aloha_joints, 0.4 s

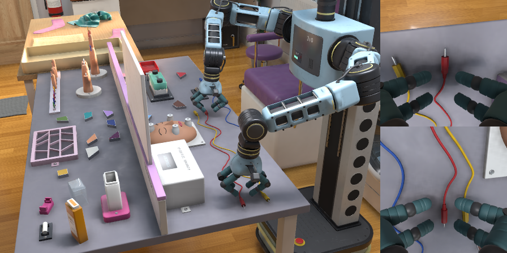R joints 104 32 -114 106 -89 69 -101, 462 -97 820, 11 0 -99, 99 -11 11, 29, tips 19 -23 109, 19 22 109, -19 22 109, -19 -22 109. L joints 108 60 -124 77 -76 67 3, 541 422 817, 10 -4 -99, 98 -14 11, 29, tips 19 22 109, 19 -23 110, -19 -23 110, -19 23 110. Torso joints 598. Base. Camera 936 1321 1561, -24 -85 -47, -96 29 -4
[1.877, 1.055, -2.172, 1.342, -1.327, 1.175, 0.060, 0.26, 0.019, 0.022, 0.109, 0.019, -0.023, 0.110, -0.019, -0.023, 0.110, -0.019, 0.023, 0.110, 1.819, 0.565, -1.993, 1.857, -1.555, 1.202, -1.766, 0.26, 0.019, -0.023, 0.109, 0.019, 0.022, 0.109, -0.019, 0.022, 0.109, -0.019, -0.022, 0.109, 0.598, 0.000, 0.000, 0.000]

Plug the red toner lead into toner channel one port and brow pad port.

[1.879, 1.058, -2.173, 1.349, -1.331, 1.173, 0.064, 0.26, 0.019, 0.022, 0.109, 0.019, -0.023, 0.109, -0.019, -0.023, 0.109, -0.019, 0.023, 0.109, 1.816, 0.569, -1.996, 1.864, -1.562, 1.197, -1.762, 0.26, 0.019, -0.023, 0.109, 0.019, 0.022, 0.109, -0.019, 0.023, 0.109, -0.019, -0.022, 0.109, 0.598, 0.000, 0.000, 0.000]
